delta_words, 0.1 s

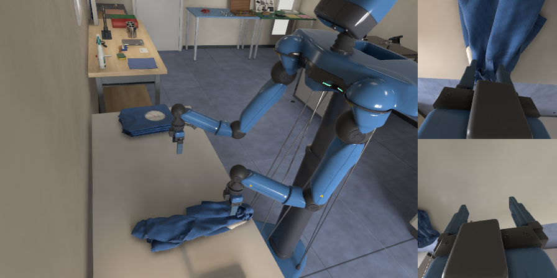R -82 920 1140, 0 100 0, -33 0 95, 94. L 201 981 791, 1 100 0, -21 0 98, 47. Base. Camera 1061, 6 60 80, 99 -10 0

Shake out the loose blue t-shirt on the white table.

R right 0 L left 1 down 18 away 1 tipaway 0 B500500500
